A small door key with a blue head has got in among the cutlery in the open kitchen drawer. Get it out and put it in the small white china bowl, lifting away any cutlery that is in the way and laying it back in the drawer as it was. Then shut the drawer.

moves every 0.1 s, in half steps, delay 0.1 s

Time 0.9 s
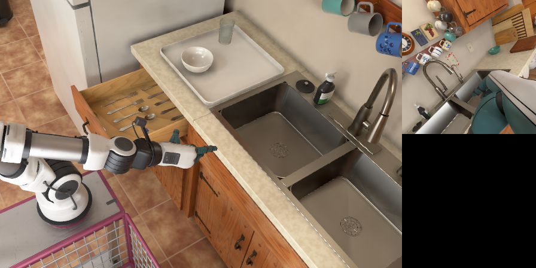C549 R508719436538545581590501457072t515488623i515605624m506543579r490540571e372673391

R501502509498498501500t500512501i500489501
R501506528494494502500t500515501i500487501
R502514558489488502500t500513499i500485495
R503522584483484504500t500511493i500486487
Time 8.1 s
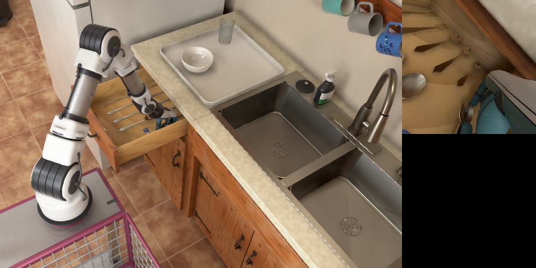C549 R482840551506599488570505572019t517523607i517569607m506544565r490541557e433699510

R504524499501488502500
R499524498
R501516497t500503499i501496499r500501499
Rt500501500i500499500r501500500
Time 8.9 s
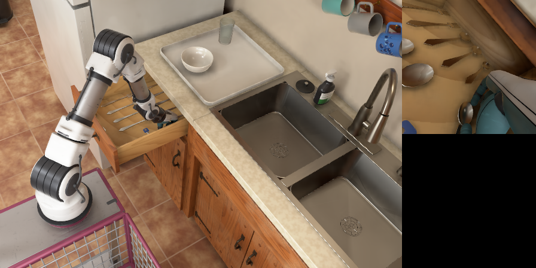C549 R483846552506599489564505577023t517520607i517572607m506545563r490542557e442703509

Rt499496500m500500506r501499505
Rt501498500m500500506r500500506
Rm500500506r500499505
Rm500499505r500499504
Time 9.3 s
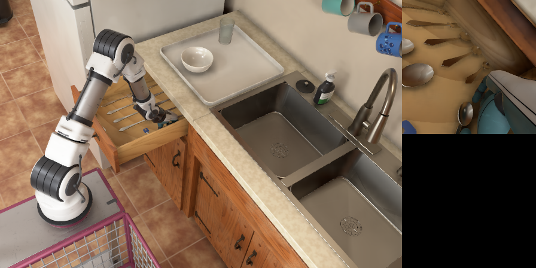C549 R483846552506599489564505577031t516515607i516578607m506544569r490541562e443703509

hold
Rm500500502
hold
hold
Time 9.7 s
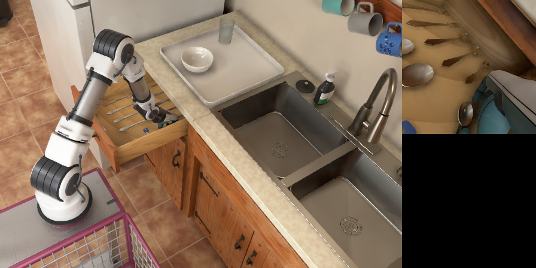C549 R483846552506599489564505577031t516515607i516579607m506543574r490540565e443703509

R496480498t500505499i500495500r500500501
R492466498502504499500
R473466496506514501500i501495500
R454480492507522503500t501504500i501496500
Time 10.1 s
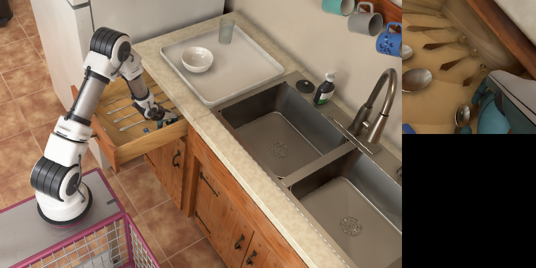C549 R481842552506599489565504576025t516519606i516574607m506544574r490540566e440700508

R443492490508528504500t500501500i500498500m500500499r500501499
R437502489508530504500t501502500i500499500m499500500r500501500
R437506489509532506500t500499500i500498500m500500499
R438508490511530505500t500501500i500499500m500500501
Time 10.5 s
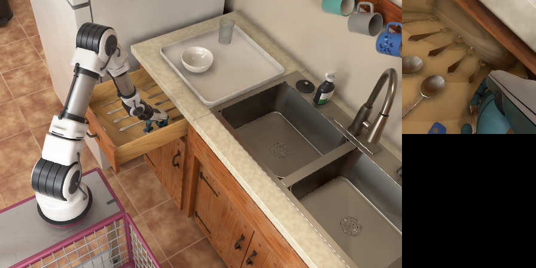C549 R469841550501600494579502561021t517522606i517572607m506544574r490541566e430698510

R454516492507522503500t500501500i500498500m501500500
R472522494504514502500i500501500m500500501
R487522494
R496514498t501505500i501495500
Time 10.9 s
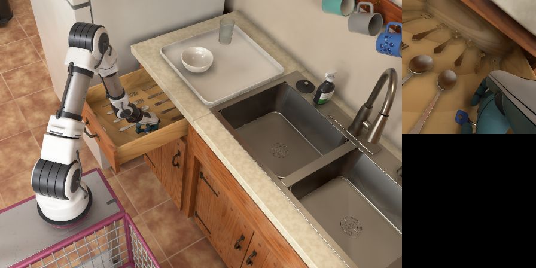C549 R461845549498600499587502549019t517523606i517570607m506544574r490541566e423700514

R497508499500500500500i501495500
R499504498i500495500
Rt500502500i500495500
hold
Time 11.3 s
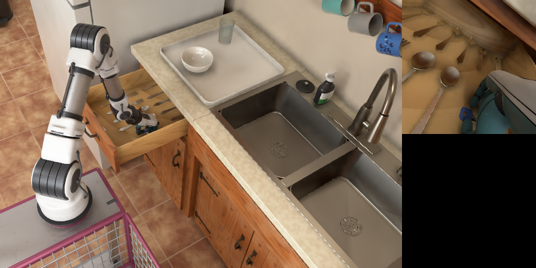C549 R461847549498600499587502549012t518527606i518565607m506544575r490541566e423703515

Rt500502500i501496501
Rt500503500i500495500
R499498498t500499500i500499500
Rt500502498i500498498m500500499r500500499
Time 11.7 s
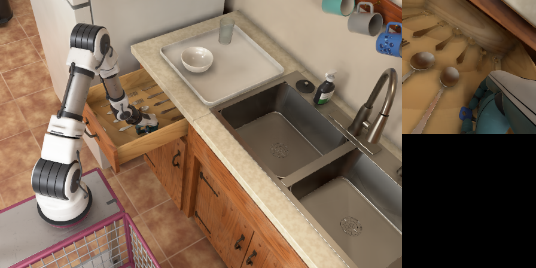C549 R461847549498600499587502549010t517528607i518562608m506543575r490541566e423703515

Rt500505497i501496497m500500497r500500497
Rt500506498i501495498
R501496497i501494498m500500497r500500497
R501488497m500500497r500500497
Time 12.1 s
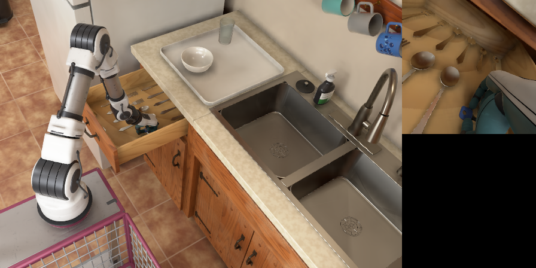C549 R461847549498600499587502549009t518529607i518563608m506544572r490541563e423703515

R501478494m500500497
R501466494502500499500t500505497m500500497r500500497
R502456496503498498500
R500432500507496496500m500500497r500501497e492452459
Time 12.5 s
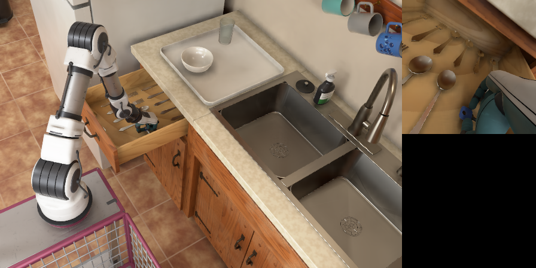C549 R461843549499600500587501549009t518529607i518563608m506544568r490541560e422700513

R499408503510494493500
R499392503513494491500m500500497r500501498
R499390503514494493500
R498388501514492493500m500501498r500501498
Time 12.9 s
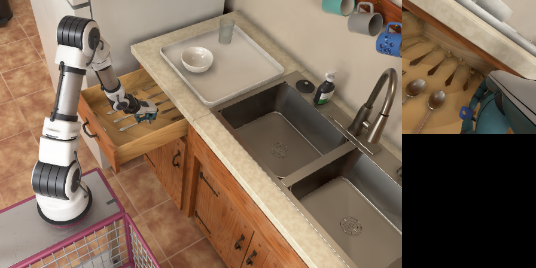C549 R461824550503600507585493552009t518529607i518563608m506544565r490542557e419687502

R497386502513492491500
R499386506513492491500
R502388506513492491500
R510390512513492491500
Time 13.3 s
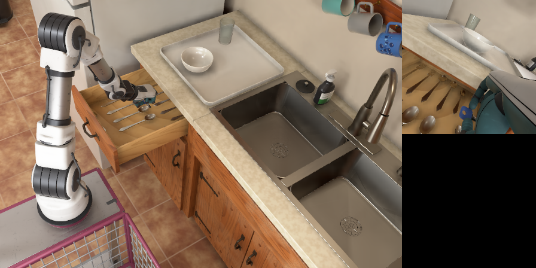C549 R461801552508598517581483556009t518529607i518563608m506545563r490543555e414674485

R517392522513490491500
R532404538512488492500
R547418550509488492500
R562438562506488491500
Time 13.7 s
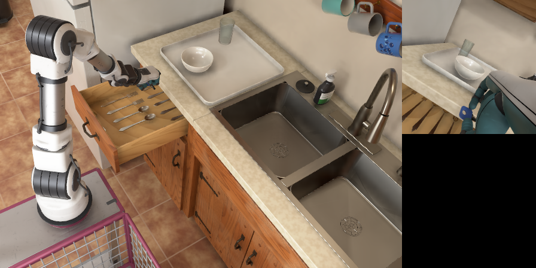C549 R466781558512596526575474560009t518529607i518563608m506545563r490543555e412667471

R567456569504488492500e536514526
R574474573503490493500e547524543
R578484575501490494500
R579492577498490494500
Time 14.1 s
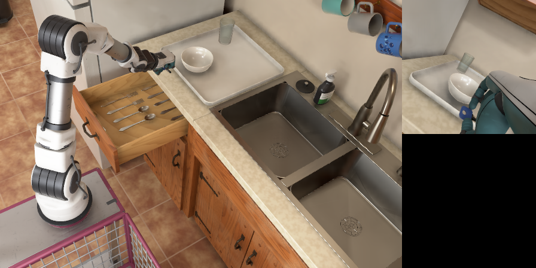C549 R481774573515594529569469565009t518529607i518563608m506545563r490543555e418669475

R578494575498490494500
R577494576499490496500
R576494575501490494500
R578494575501490494500
